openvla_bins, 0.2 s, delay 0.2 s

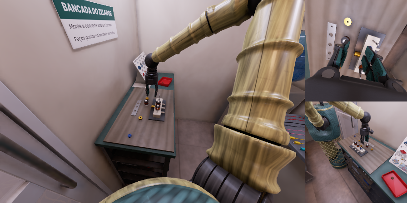R -6 -64 755, 0 79 62, 99 10 -12, 46. Head -34 38. Camera 545, 0 -79 -61

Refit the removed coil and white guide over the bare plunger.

118 135 135 128 128 128 105 128 128
